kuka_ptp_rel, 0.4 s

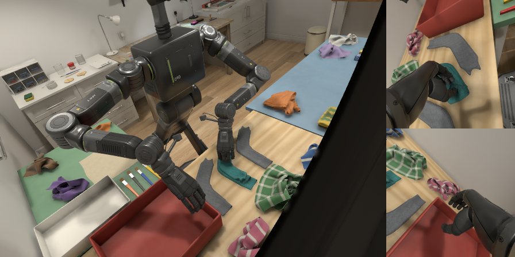R joints 75 78 -85 110 -116 48 -148, 461 -361 972, 0 0 -100, 98 17 0, 55, tips 15 12 124, 21 82 125, 4 82 125, -12 83 121, -28 85 110. L joints 51 19 -86 107 37 -67 32, 328 -62 827, -8 12 -99, -55 82 14, 15, tips 15 -32 124, 21 -62 125, 4 -62 125, -12 -62 122, -28 -65 109. Torso joints 357. Base. Camera 843 -561 1619, -63 44 -64, 68 72 -17

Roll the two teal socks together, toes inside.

R: PTP_REL {A1 0.02, A2 -0.04, A3 0.01, A4 0.06, A5 -0.08, A6 0.08, A7 0.10}
R: GRIP(55.3)
L: PTP_REL {A1 4.88, A2 -8.57, A3 -0.05, A4 -10.45, A5 12.62, A6 -12.59, A7 -3.54}
L: GRIP(22.7)
L: SET_thumb({thumb_x -0.1, thumb_y 1.0, thumb_z 0.0})
L: SET_index({index_x 0.1, index_y -2.8, index_z 0.2})
L: SET_middle({middle_x 0.0, middle_y -2.9, middle_z 0.0})
L: SET_ring({ring_x 0.0, ring_y -3.0, ring_z 0.0})
L: SET_little({little_x 0.4, little_y -2.3, little_z 0.0})
